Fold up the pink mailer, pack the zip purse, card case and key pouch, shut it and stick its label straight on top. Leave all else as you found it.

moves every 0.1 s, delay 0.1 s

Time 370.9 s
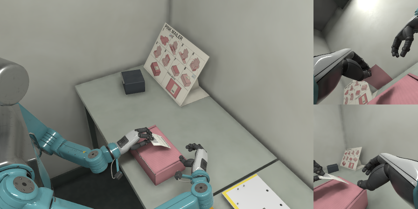C542 R527722429455553572564463567030t515524625i521569626m504570625e470710347 L492718444575547547460588475000t515459624i520449625m504447625e387734456

L505510503500499500500e506497506
R499501502 L506513503e509495510
R497502505 L505515502500499500500e509494510
R491504515 L501516500e506495510
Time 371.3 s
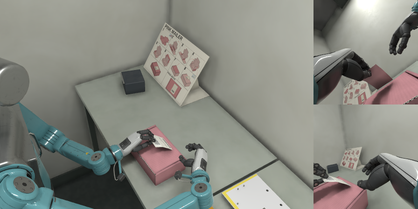C542 R526722430455553572564463567030t515524625i521569626m504570625e470710347 L494723445575547547461588475000t515459624i520449625m504447625e389733458

R485506524 L498515498e504496509
R481508529 L496515497e503497509
R481509530500499500500 L495515497e503497508
R483510530 L494514496e503497507
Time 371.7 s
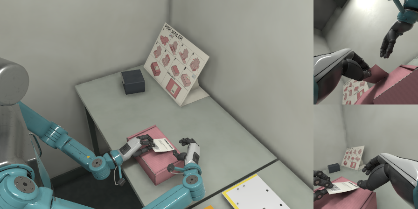C542 R520725440455553572564463567030t515524625i521569626m504570625e468713350 L493730444575547548461589475000t515459624i520449625m504447625e391731462

R484510528 L494514496e503497506
R487512525 L495513497i500507497m500501500e503498504
R489514522 L496511497e502499503
R492514518 L497507498e502498502
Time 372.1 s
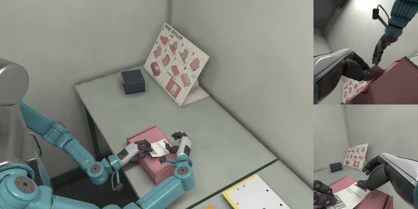C542 R514730452454553572563463568030t515524625i521569626m504570625e466716357 L491735443575547548461589475000t515459624i521449625m503447625e392730465

R494514514 Le503497503
R497514508 L500500500
R499515502
R500513499
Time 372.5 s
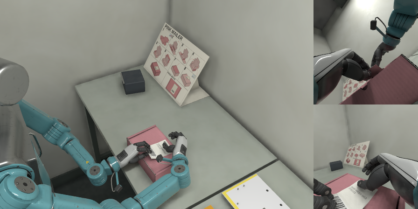C542 R512736457454553572563463568030t515524625i521569626m504570625e464717362 L490736443575547548461588475000t515459624i521449625m503446626e393729466

R499510500t499500500
R498505499
R495499498t494497500
R491494494t493495500
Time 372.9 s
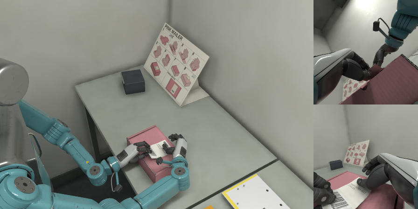C542 R512738456454552572564463568026t519528624i521569626m504570625e463717363 L490736443574547548461588475000t515459624i521449625m503447625e393729466

R487491491
R485493490t497496501
R484497490t501500500 Lt500493497
R489504493t502501500
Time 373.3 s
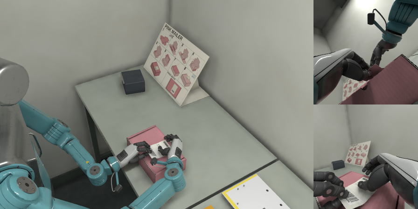C542 R506735453455553572564463568032t513523624i521569626m504570625e461721356 L490736443574547548461588475000t515459624i521449625m503447625e393729466

R495510496
R498513499
R498515500
R498515500
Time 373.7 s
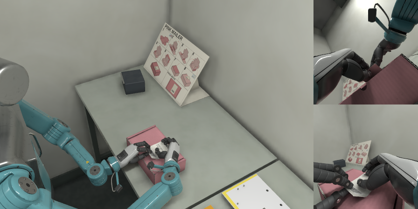C542 R504738451454552572564463567027t519528623i521569626m504570625e458724353 L491737443574547548461588475000t515460624i521449625m503447625e393729466

R499514501t493495501
R499513501t491493502
Rt489492502
Rt487490502
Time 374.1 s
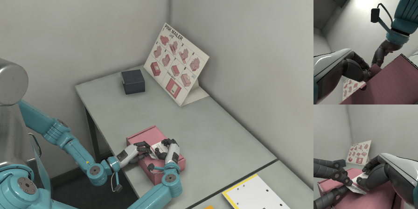C542 R504739451454551572563462567025t523530623i521569626m505570625e458724354 L490737443574547548461588475000t515460624i521449625m503447625e393729466

Rt485489502m499499501
Rt484488502
Rt482487501m499499500
Rt481486501m499499500 Lt501494498i500505498
Rt480485500 L501498499t500498500i500502500
Rt478484500 L501497500t500501500i500499500m500499500e504496503
Rt477484499 L501497500t500501500i500498500m500498500e506495505
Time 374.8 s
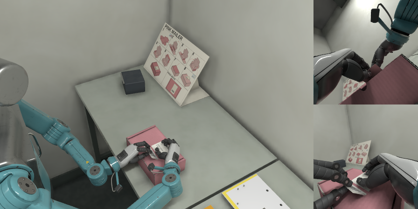C542 R504739451454551573564462567025t521529624i521569626m504569626e458724354 L491736443574547548461588475000t514461624i521449625m503447625e393729465

Rt476483499 L501497501t500498499i500500499m500499500e506495505
Rt475482499 L502497501t500498499i500499500e505495505
R498514501t474482498 L502497501t500500499i500498500m500498500e506495504
Rt473481498m500501500 L502497501t500506499i500490501m500491500e505495504
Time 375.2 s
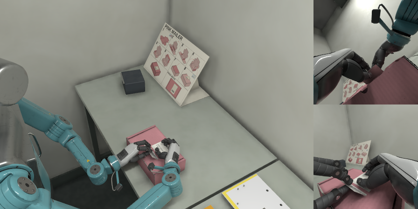C542 R504739451454551573564463567025t520528624i521569626m504569626e458724354 L491735443575547548461588475002t514464625i521448624m503446625e396726468

Rt473481497 L502497501500500501500t501501499i500495500m500496500e505495504
Rt472480497 L502497501498500503500t501506499i500491500m500493500e505495505
Rt472480497 L502497501496500506500t501505499i500494500m500495500e505495506
Rt471480497 L502497501494500510500t501505499e507492508
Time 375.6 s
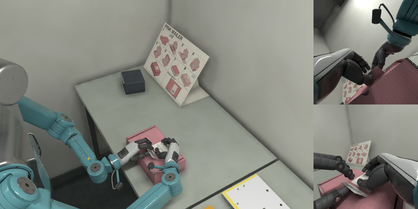C542 R504738451454551573564463567027t519527623i521569626m504569626e458724354 L491734443574548547459588474014t515470624i521441625m503440625e398724469

Rt471479497 L502497501491500513500m501498500e509489509
Rt470479497 L502498501490500515500e511487509
Rt470479496 L501498500490500515500t501498500e511486508
Rt470478496 L500498499490500515500t500497500e512486507
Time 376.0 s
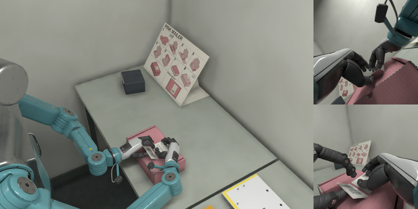C542 R504738451454551573564463567028t518527624i521569626m504570626e458724354 L492734444562568540443574464026t516476624i521436625m504435625e402720473

L500497498490500515500t500496500e512485506
Rt471478496 L499497497490500515500t500496500e512484506
L498497497490500515500t499497500e511483505
Rt471477496 L497496495491500512500e509486504
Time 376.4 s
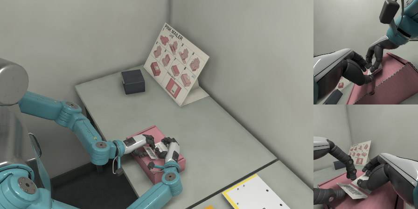C542 R504738452454551573564463567028t518526624i521569626m504570626e458724354 L491734443545584530429554455021t516472624i521436625m504435625e406714476

L495495494493500509500e507490503
Rt472477497 L497499498496500506500e505493503
Rt473476497 L499500499498500504500
hold
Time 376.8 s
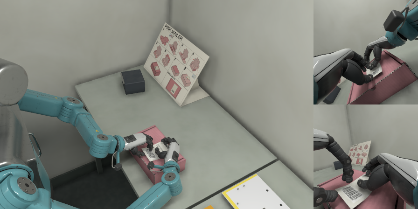C542 R504738452454551573564462567028t517526624i521569626m504570626e458724354 L488733441536591523424542451020t515471624i521436625m504435625e410709477

Rt474476496 L501501500
hold
hold
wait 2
L503501501
